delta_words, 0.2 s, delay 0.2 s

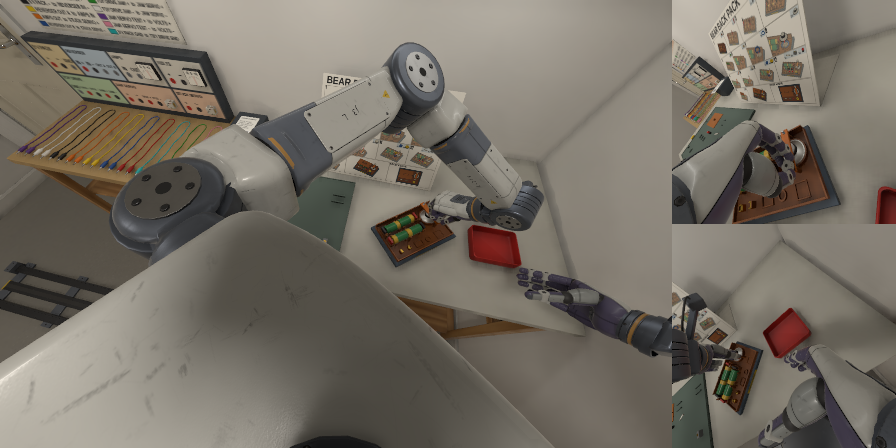R 418 487 128, -83 41 38, 56 60 57, 96, tips 15 -12 123, 21 106 124, 4 106 125, -13 107 122, -28 104 102. L 307 565 339, 0 100 0, 58 0 -81, 9, tips 15 -34 124, 23 -58 125, 6 -58 125, -10 -43 56, -22 -42 50. Base. Head 47 60. Camera 633, 0 87 49, 100 0 0

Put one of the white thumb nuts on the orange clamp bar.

R right 0t500500500i500500500r500500500l500500500 L right 1 up 4 ccw 2 close 4t500501500i500501500m500501500r500500500l500500500 B500500500
